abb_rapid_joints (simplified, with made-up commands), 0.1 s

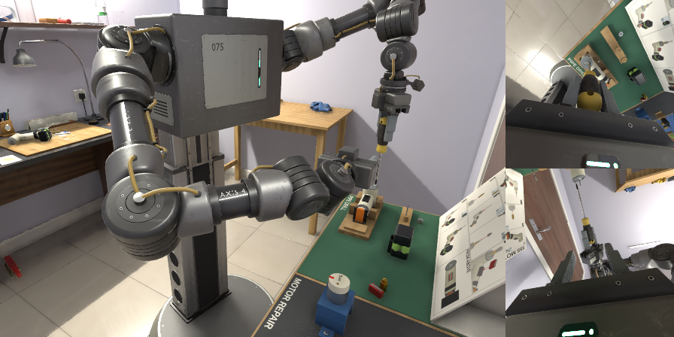R joints 55 24 -71 101 -27 23 55, 442 95 1034, -21 98 -6, -98 -21 0, 54. L joints 123 45 -120 132 -71 13 44, 410 300 1040, 0 0 -100, 78 -62 0, 32. Torso joints 763. Base. Camera 744 -547 1291, -65 65 -39, 70 71 1
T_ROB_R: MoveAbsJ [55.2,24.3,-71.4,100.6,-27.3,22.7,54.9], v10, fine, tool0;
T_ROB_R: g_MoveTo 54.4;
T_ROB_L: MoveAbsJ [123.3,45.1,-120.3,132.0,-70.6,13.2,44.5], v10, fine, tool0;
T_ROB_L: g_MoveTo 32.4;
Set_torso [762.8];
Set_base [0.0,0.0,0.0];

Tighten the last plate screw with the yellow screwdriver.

T_ROB_L: MoveAbsJ [123.4,45.0,-120.7,131.8,-70.3,13.2,76.5], v20, fine, tool0;
T_ROB_L: g_MoveTo 22.6;
